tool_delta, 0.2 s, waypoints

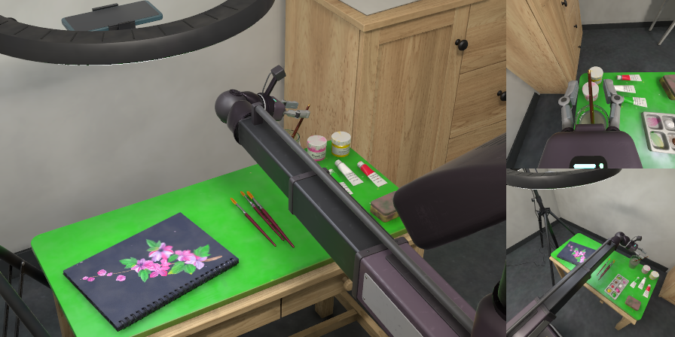R 101 951 1594, 80 34 49, 52 0 -85, 37. Camera 1690, -1 57 82, 100 1 0

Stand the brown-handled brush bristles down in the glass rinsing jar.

R495500486500500500533
